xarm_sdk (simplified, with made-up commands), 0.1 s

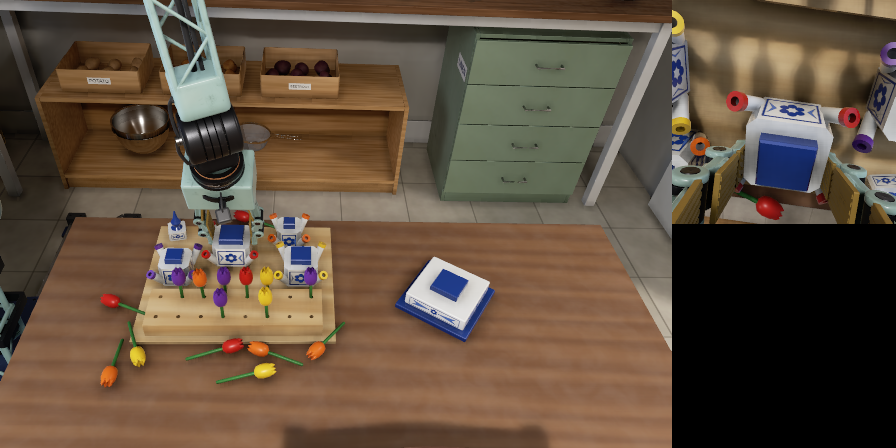R 673 -119 58, 1 34 -94, -100 2 0, 73. Base. Camera 791 -1002 870, 8 74 -66, 100 -6 5
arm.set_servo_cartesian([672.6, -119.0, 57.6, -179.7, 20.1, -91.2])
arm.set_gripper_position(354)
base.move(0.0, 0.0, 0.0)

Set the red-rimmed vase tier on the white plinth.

arm.set_servo_cartesian([672.7, -118.1, 56.5, -180.0, 19.9, -91.1])
arm.set_gripper_position(313)
base.move(0.1, 0.0, 0.0)
